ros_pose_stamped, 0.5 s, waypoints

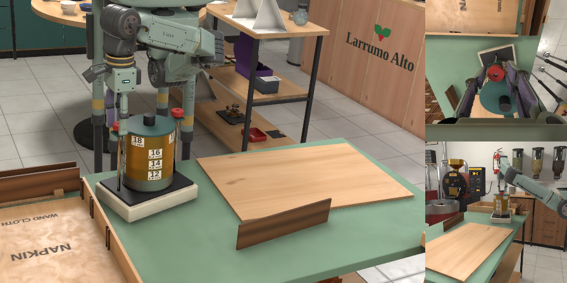R 704 -322 238, 0 0 -100, -100 -1 0, 42. Base. Camera 1925 -720 805, -80 43 -42, 44 90 8
pose: {position: {x: 0.7042, y: -0.3225, z: 0.2381}, orientation: {x: -0.712, y: 0.702, z: -0.001, w: 0.001}}
gripper: {position: 0.0416}
base: {forward: 0.0000, left: 0.0000, turn_left: 0.000}

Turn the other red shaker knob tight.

pose: {position: {x: 0.7041, y: -0.3220, z: 0.2380}, orientation: {x: -0.964, y: 0.265, z: -0.002, w: -0.001}}
base: {forward: -0.0001, left: 0.0001, turn_left: 0.000}
